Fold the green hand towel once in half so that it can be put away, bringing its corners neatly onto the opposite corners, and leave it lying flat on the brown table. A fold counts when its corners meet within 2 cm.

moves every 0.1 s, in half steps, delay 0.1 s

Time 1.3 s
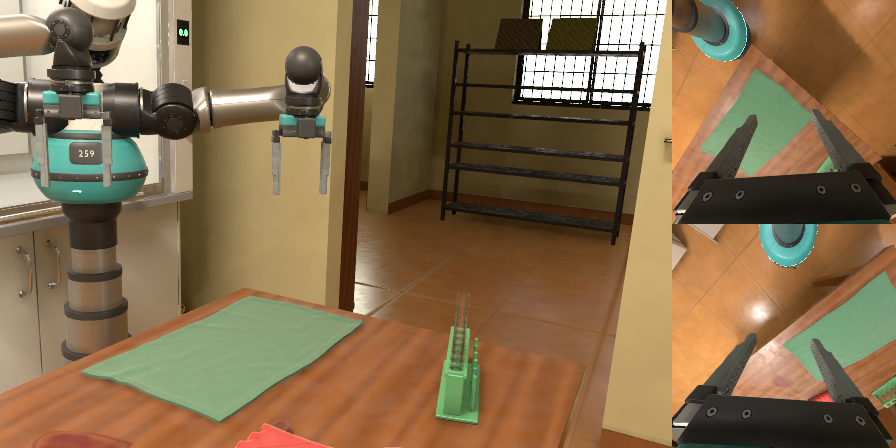C512 R397543498499600500596501528080e332493507 L485551546499600500596501528080e483507611

hold
R507502507498498499500 L504502498500498500500
R520508517497496498492 L509506494500496500492
R542516534495490494500 L517514490498492499500
R565526553491482491493 L527524482498486499493
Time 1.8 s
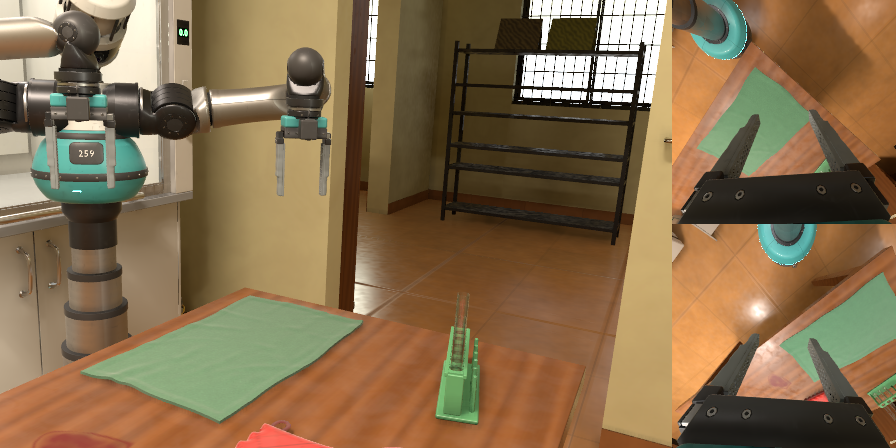C512 R401544500501600498595500531072e333493507 L486552545499600500595501531072e483507611

R579534565490478490500 L532530476498482499500e503502482
R582538568488478489492 L535534475497480498492e503506482
R582542568488478486500 L533536477497480498500e502506487
R579542568488476486492 L532536479497480498492e503506482
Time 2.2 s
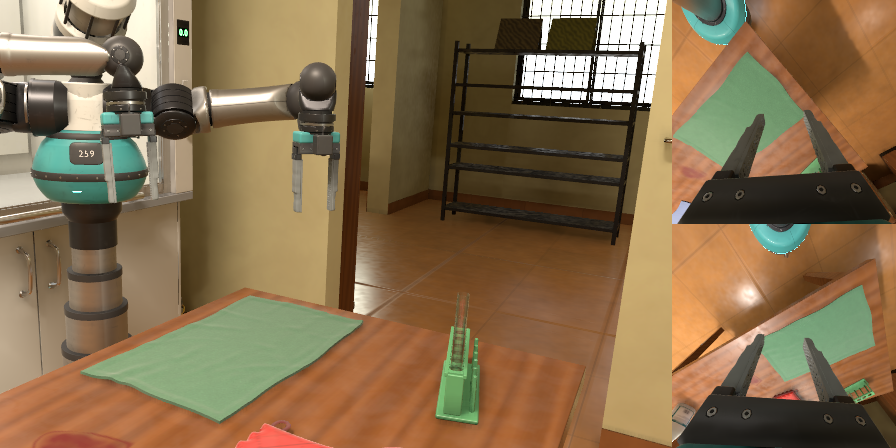C512 R415551512508599492590497544057e344495509 L492558541500600499591500542057e484507608

R578546567488476486500 L531540478498478496500
R577552564486474485492 L531544478497478498492
R575554563486472485500 L531548478497476498500
R574558562486472485490 L531552478497476498490
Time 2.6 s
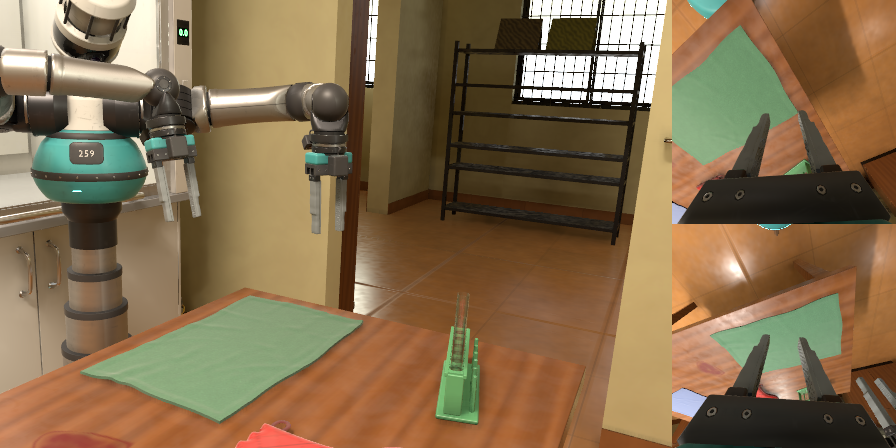C512 R435563529522596483577493563041e358498513 L500568535503600497582499558041e484508603

R572562558484472484500 L529554479495476497500
R570568557484470481500 L528558481495474497500e502520480
R565572553484468481500 L527564482498472496500e500516473
R561578548483468483500 L525570481498472496500
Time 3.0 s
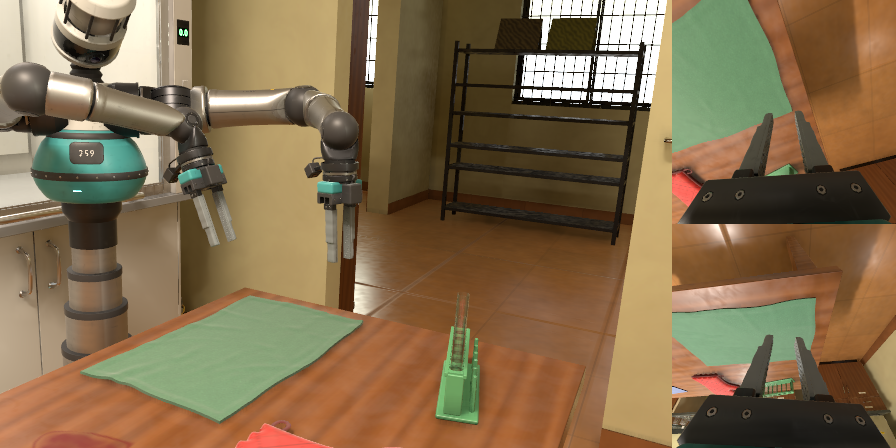C512 R451577542538590479560493580032e371506520 L507581531505600496568499573031e484510598

R553580543483468483500 L523570482495472497500
R545578537483470483500e505622511 L518570488495474497500
R533564523486476485500e491628506 L511556491497480498500
R517544510491484491500e490580507 L506536492498486499500
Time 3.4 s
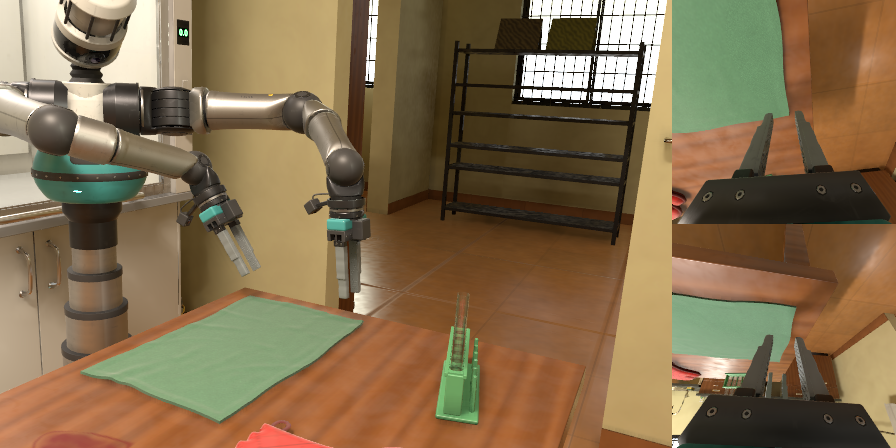C512 R462592551552583479541498591032e378523526 L511594528508600495554499584031e484513591

R508522503495492494500e495532504 L504518498498492499500
R502510501e497512500
R500504500500500500500e497506500
Re500500500 L500500500
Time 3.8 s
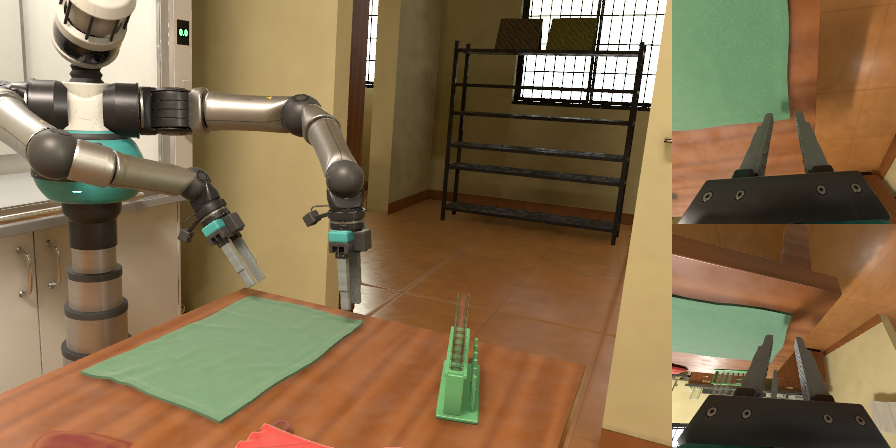C512 R464599553557579479534500594032e377533527 L512600527509599495548500588031e483515588

hold
hold
R500500500 L500502500
R501514498 L503514500
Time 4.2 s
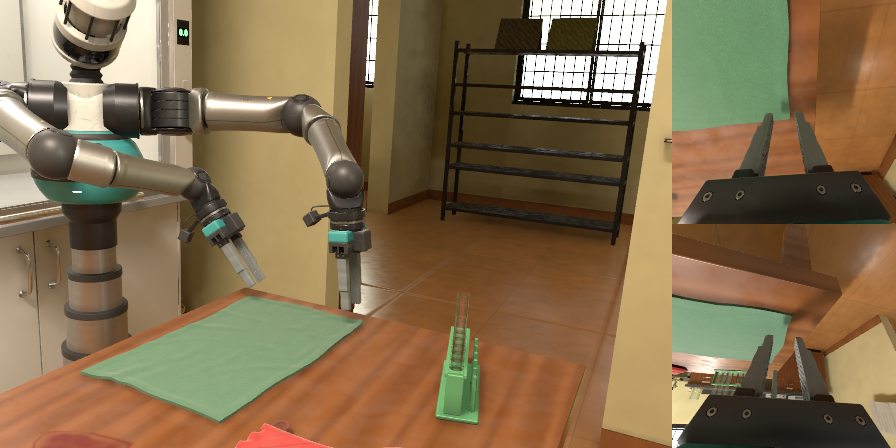C512 R464599552557580479534500594032e377533527 L512600527509599495548500588031e483515589

R501528498e495528507 L504526501
R501532498e494534508 L503532500
R500532500e496528509 L503530500
R500526500e497522508 L503524500
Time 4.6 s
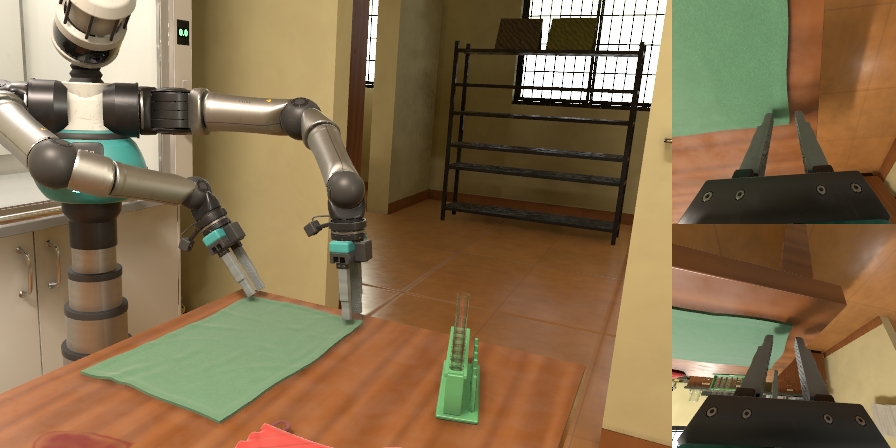C512 R464604552557580479534500594032e377538528 L513605527509599495548500588031e483517587

R500518500 L502518501
R500512500
R500512500
hold
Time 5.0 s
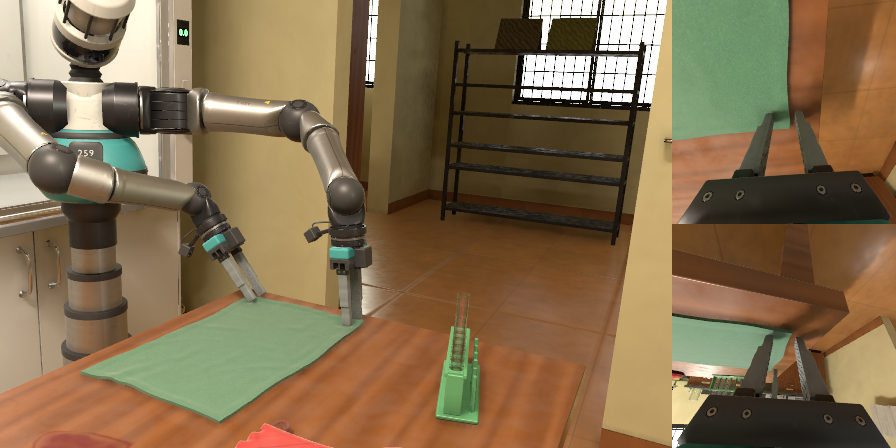C512 R465606552557579479534501594032e376541529 L513607527510599494548500588031e483518585

hold
R498508496502500501490 L498506499502500501491
R496504492502500501482 L496504495502500501483
R494504491 L494504491
R496504495503500502490 L496504495501500498490
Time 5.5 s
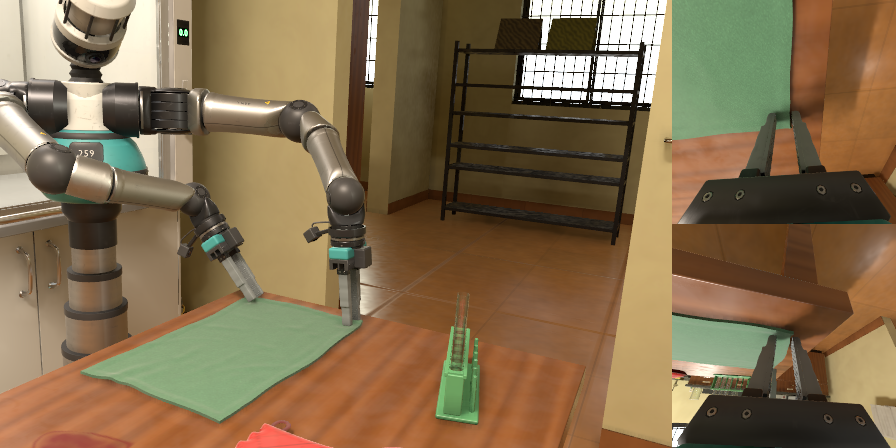C512 R464606551557579478534501594017e376540529 L512607526509599494548501588018e483518585

R496504495503500502493 L498504496501500498493
R495504494 L496504495
R495504497502500501503
hold
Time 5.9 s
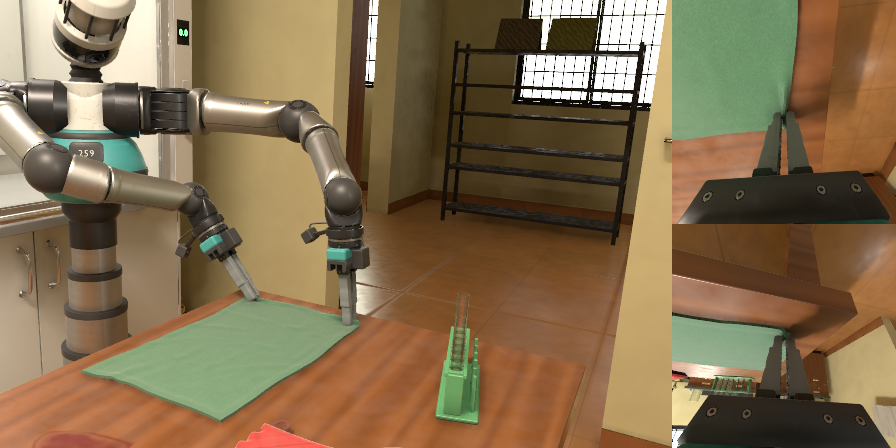C512 R463606550557579479534500594006e375540527 L512607525510599495548500588006e482518584

hold
R498506499500500500495
hold
hold
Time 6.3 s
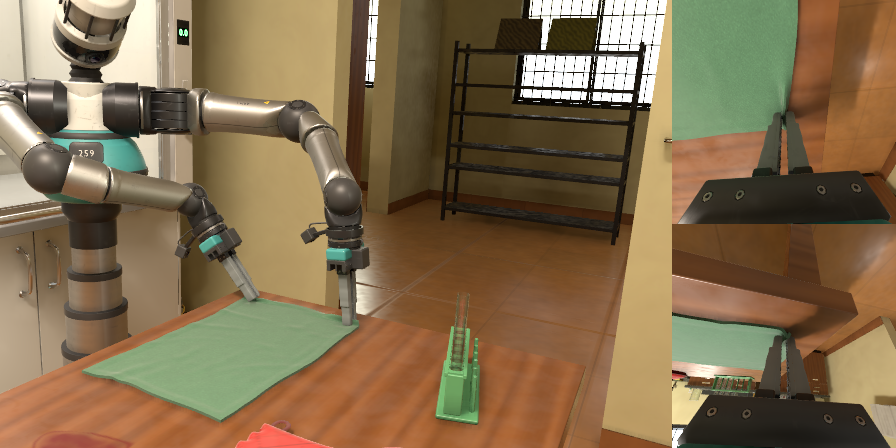C512 R463606550558579479534500594006e375540527 L512607525510599495548500588006e482518584

hold
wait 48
R498492499503500502500 L500492500
R498476499502502504500 L500476500498500499500
R498446499502502504500 L500446497494500498500
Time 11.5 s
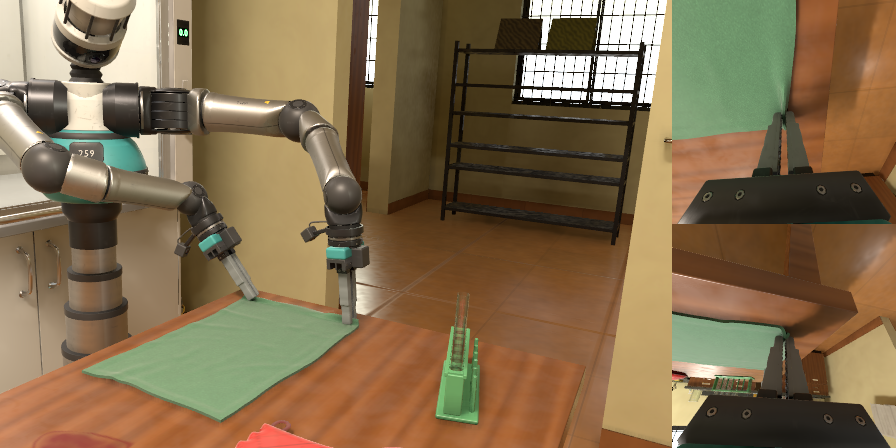C512 R463605549557580480534500594004e374540527 L512606525510599495548500588006e482518584

R496420499504502505500 L496418495492500497495
R492408497505502506500 L495408497493500495500
R493406495505502506500 L493406495493500495500
R492406494503504507500e498454489 L492406494492500497500
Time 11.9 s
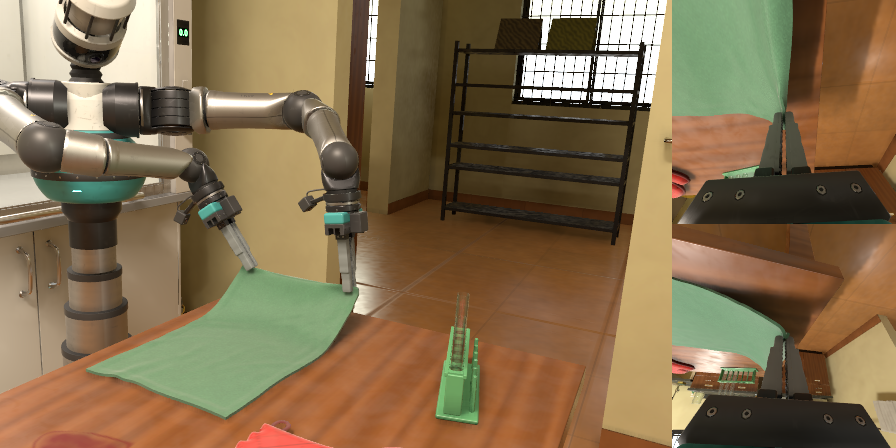C512 R462587549554582481536498593004e375530524 L510588524512599489548503588004e484513592

R490406493503504507500 L493406493492500497500
R490408490505502506500 L491406491492500497500
R488408489505502506500 L488406489491500496500
R486408488505504506500 L486408488491500496500
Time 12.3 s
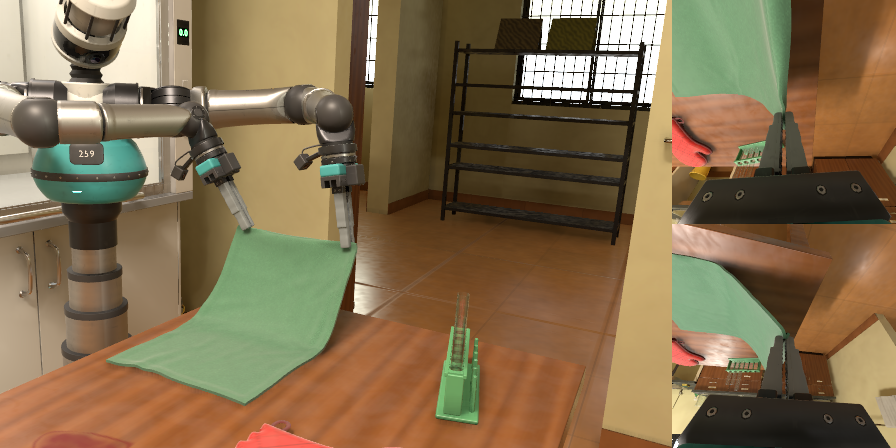C512 R460566547549585482538497592003e374519521 L508567522515597483548508587004e484509598

R486412488505504506500 L486412488492500497500
R490434490504502505500 L490434490495500497500e497478498
R493460493502502504500 L493460493497500498500
R497482498 L498482496
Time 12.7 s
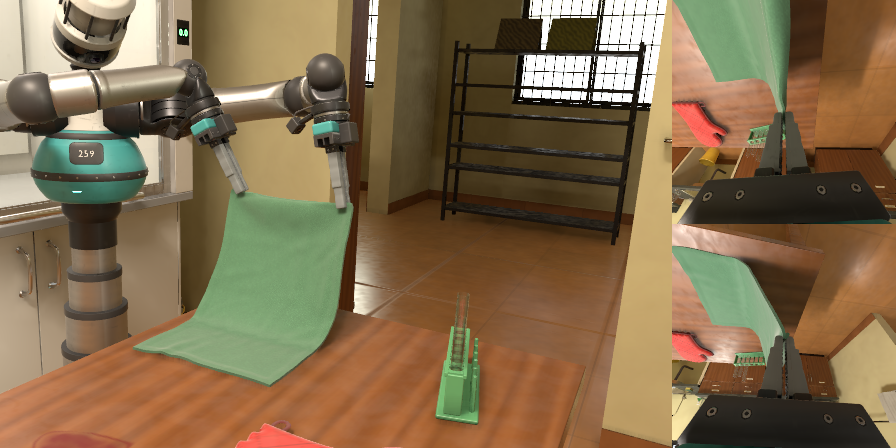C512 R458551545546587484540496592003e373509521 L506552520517596478549511587004e484505598

hold
hold
hold
hold
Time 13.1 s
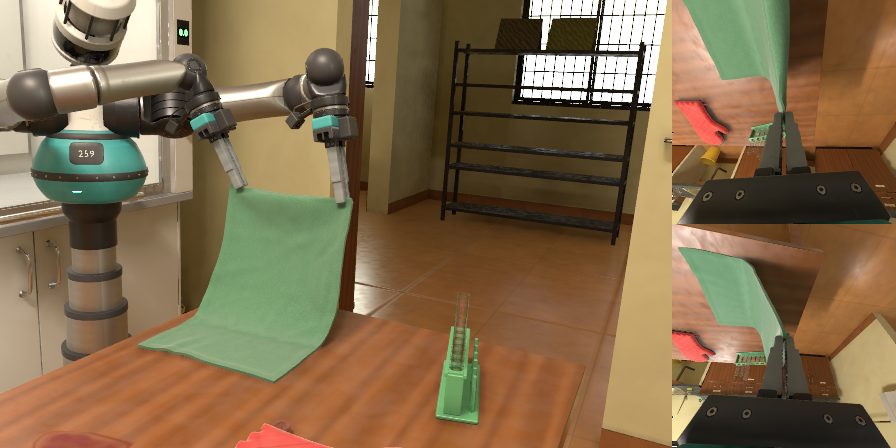C512 R457548544545588484541496591003e373508521 L506549519517596478549511587004e483504598

hold
R500500500
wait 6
R498502499 L498502499
R496518495500502503500 L496518495496500499500
R492538487503506507500 L494538488494500498500
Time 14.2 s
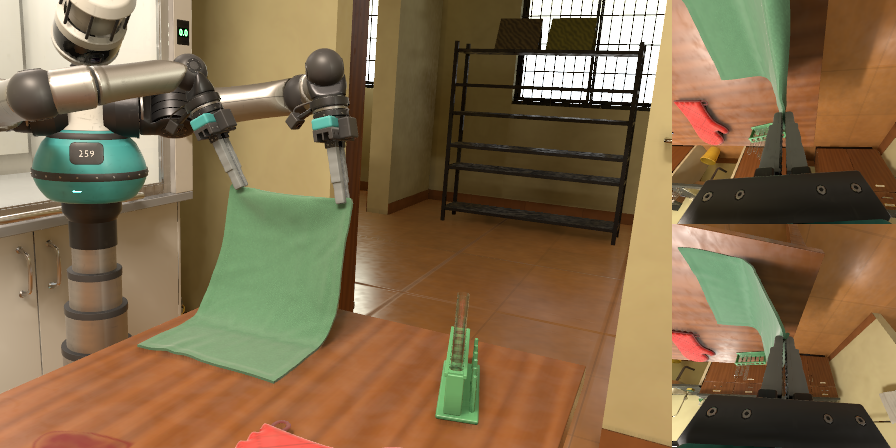C512 R457548544545588484541496591003e373508521 L506550519517596478549511587004e483504598

R483560468505508511500e488536486 L486560475491500499500
R471574450508510513500 L474574460488500499500
R463572435506510512500 L465570446488500499500
R459564427505508511500 L461560438491500499500
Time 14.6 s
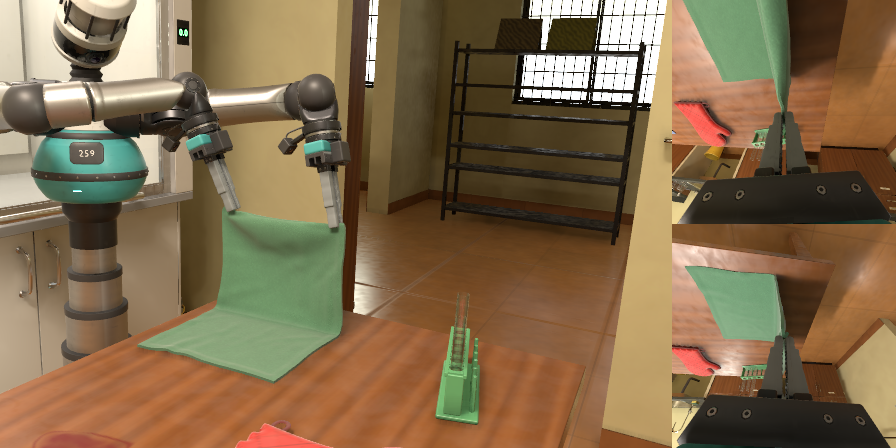C512 R453561538538591485546496589003e371515518 L502562514518594472549516586004e484508598

R456554420504506508500 L458550431493500500500
R458546414504506505500 L460542425493500500500
R458544414503506507500 L459542422493500500500e483494427
R461548416504506508500 L461546421493500500500e478500423
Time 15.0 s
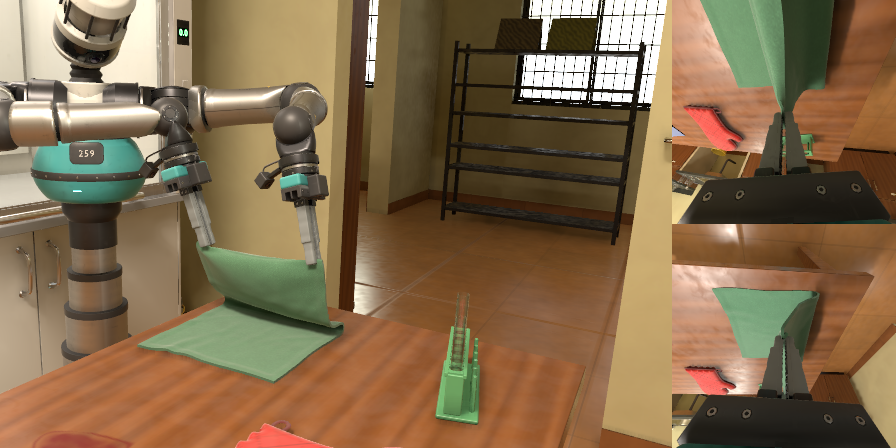C512 R444573520531594486551496586003e360521512 L493574499519593467548520585004e482508586

R465556421503506507500 L464552423
R469566426502504504500 L468564428496500499500
R473572434500502503500 L472570436494500498500
R476576441500502503500 L475574445
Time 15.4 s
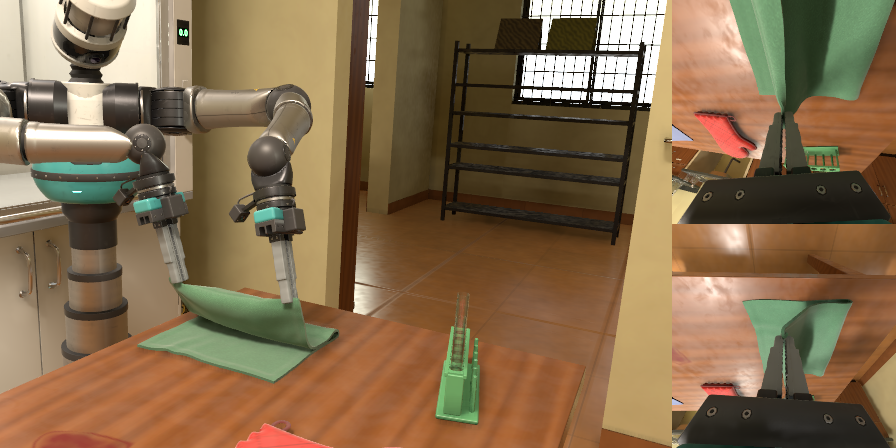C512 R436586503526596488554496584003e353527509 L485586482519591464548523585004e476511568

R482568456500502503500 L481566457
R488556469 L488554469
R493536483 L491536481
R495522489 L494522491
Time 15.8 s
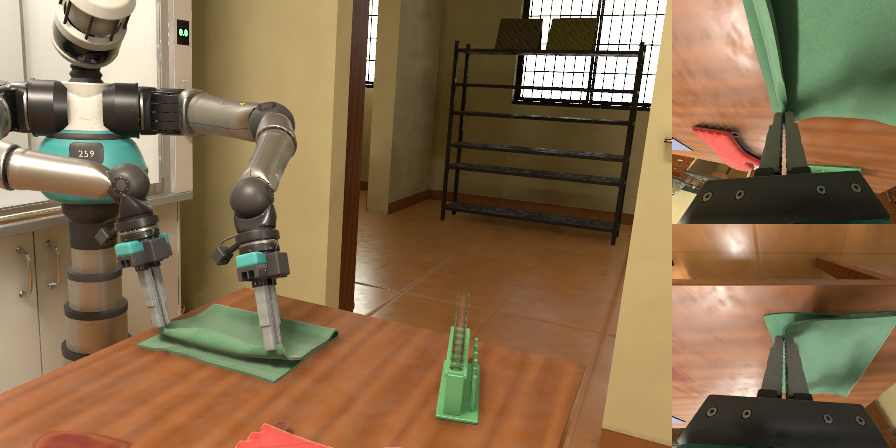C512 R431601493524596488554496584003e351534509 L480600473520591463548524584004e470520557

R496510495 L499510494
R500504500500502500500
R500500500
L502498501499500502500
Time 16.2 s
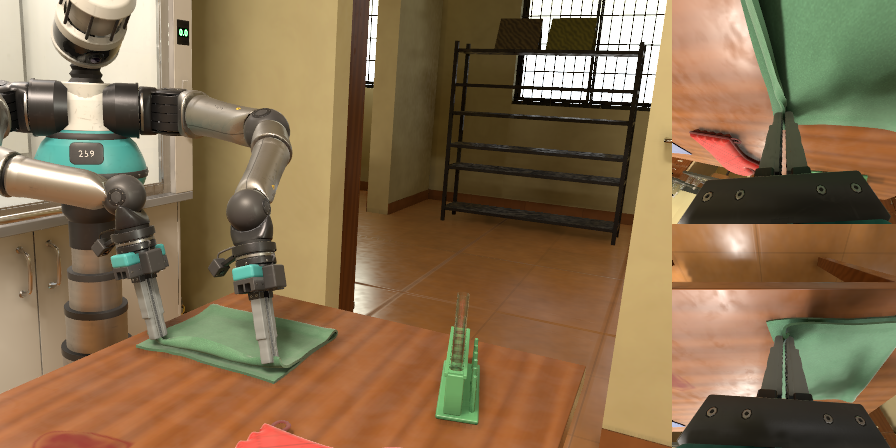C512 R431604492524596488555497583003e351535510 L480603471520591463549524584004e468522555

hold
L500500500
hold
R500500500500500500515 L500500500500500500514
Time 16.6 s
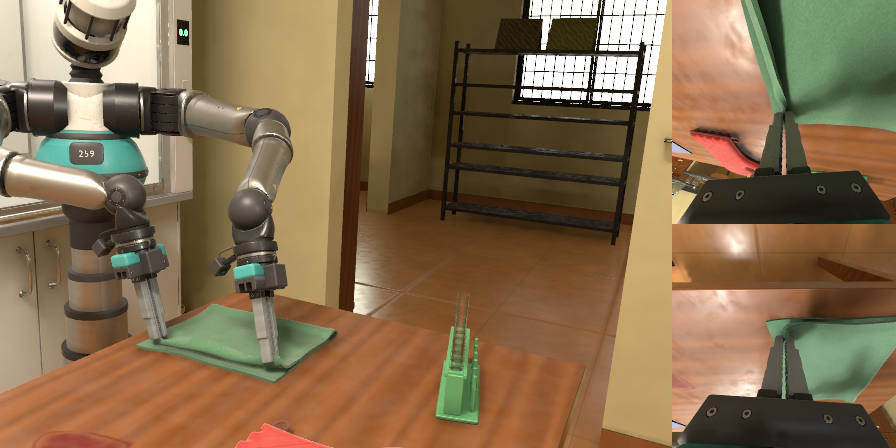C512 R431604492524596488555497583003e351535510 L480603471519591462548525584004e468522556

R500498500 L500496500
R500496500500500500526 L500494500500500500522
L500494500
R502494501500500500516 L500492500500500500513
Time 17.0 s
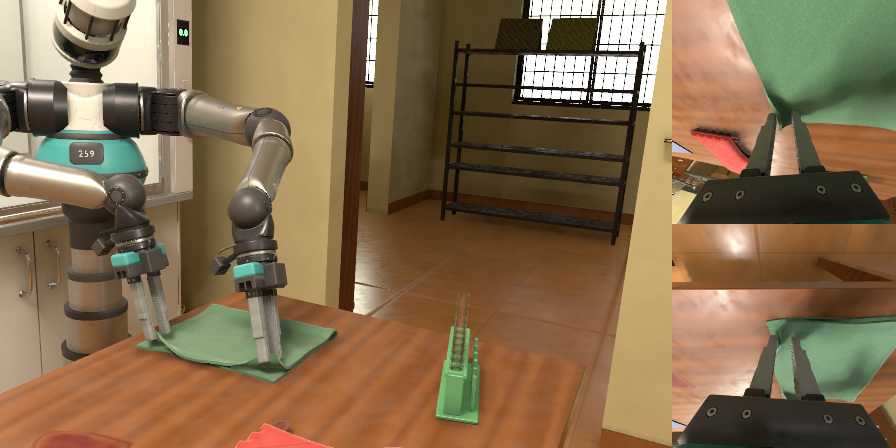C512 R431604492524596488555497583024e351535509 L480603471519591463548524584026e468521556

R500482500 L500482500
R498466503500500500515 L498466503500500500516e507476507
R491448506 L495448511e514464515
R484432513500500500521e478472487 L492434519500500500522e519458525
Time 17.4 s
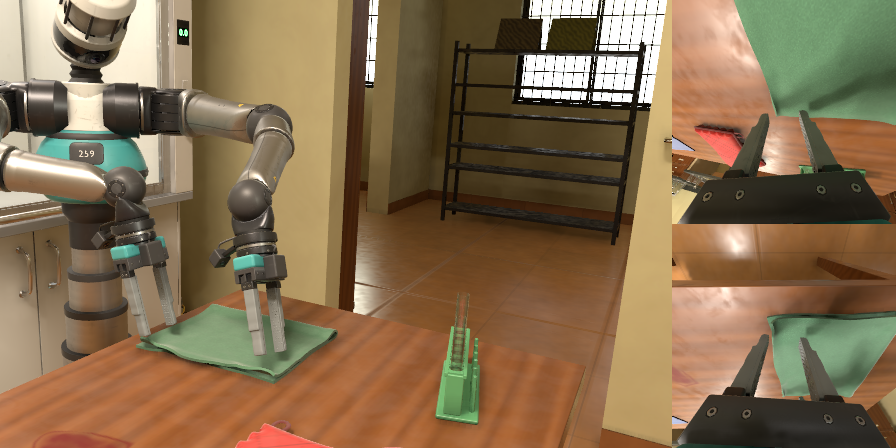C512 R430599492524596488555497583049e350533509 L480598472519591462548525584048e469519557

R473424520 L485426528e522456535
R467428526500500500516 L481428538500500500516
R467438526 L482438536
R475456522502500501500 L485456528
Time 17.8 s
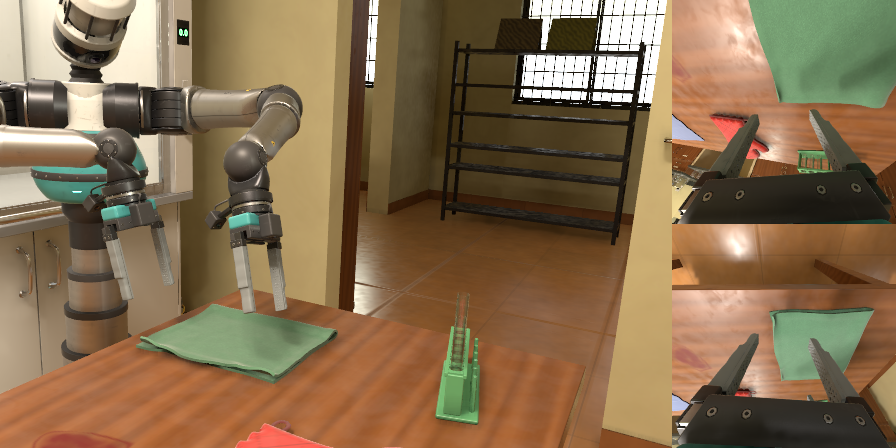C512 R425584496525596487555497583079e343526505 L477583478519590462548525584079e474509564

R487480511 L491480513
R496494502 L498496503
hold
hold
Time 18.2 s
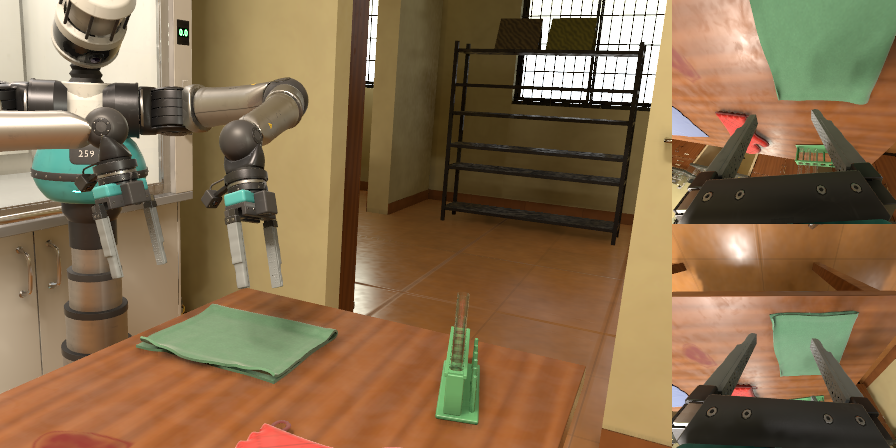C512 R422578499524596488555497583080e340523504 L475577481519590462548525584080e476507568

hold
hold
hold
hold
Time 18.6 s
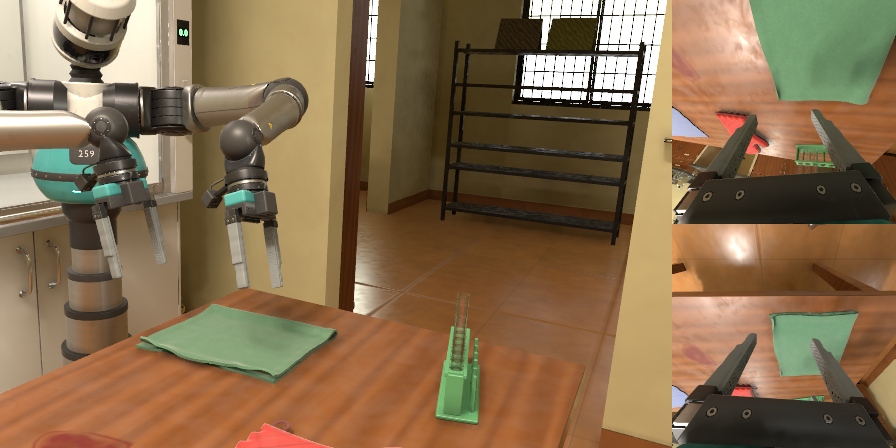C512 R422578499524596488555497583080e340523504 L475577481519591462548525584080e476507568

hold
hold
hold
hold
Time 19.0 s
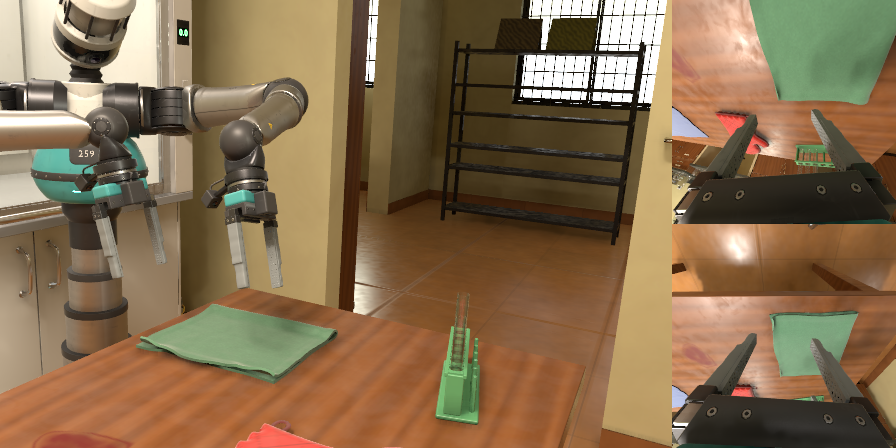C512 R422578499524596488555497583080e340523504 L475577481519591462548525584080e476507568

done
